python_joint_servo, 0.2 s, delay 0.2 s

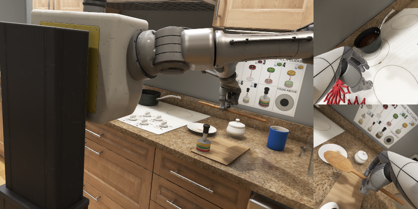R joints 72 84 -70 126 -121 72 -102, 530 -298 172, 0 -1 -100, 98 -21 0, 0, tips 18 39 122, 19 61 124, 7 49 68, -11 47 60. L joints 40 62 -33 88 68 -59 12, 729 436 98, -1 -6 -100, -97 25 0, 34, tips 14 -25 134, 24 -75 136, 6 -75 135, -11 -75 132. Torso joints 811. Base. Camera -506 -530 424, 85 46 -25, 49 -86 10
right.servo_j([1.264, 1.474, -1.230, 2.207, -2.117, 1.249, -1.775])
right.gripper.move(0.000)
right.move_thumb(0.018, 0.039, 0.122)
right.move_index(0.019, 0.061, 0.124)
right.move_middle(0.007, 0.049, 0.068)
right.move_ring(-0.011, 0.047, 0.060)
left.servo_j([0.704, 1.079, -0.584, 1.531, 1.187, -1.025, 0.207])
left.gripper.move(0.034)
left.move_thumb(0.014, -0.025, 0.134)
left.move_index(0.024, -0.075, 0.136)
left.move_middle(0.006, -0.075, 0.135)
left.move_ring(-0.011, -0.075, 0.132)
torso.move(0.811)
base.move(0.000, 0.000, 0.000)

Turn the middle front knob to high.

right.servo_j([1.263, 1.476, -1.229, 2.209, -2.117, 1.247, -1.774])
right.move_thumb(0.017, 0.044, 0.120)
right.move_index(0.020, 0.055, 0.121)
right.move_middle(0.007, 0.048, 0.068)
left.servo_j([0.940, 0.885, -0.676, 1.272, 1.149, -1.068, 0.105])
left.gripper.move(0.030)
left.move_thumb(0.014, -0.027, 0.134)
left.move_index(0.025, -0.074, 0.136)
left.move_middle(0.006, -0.074, 0.135)
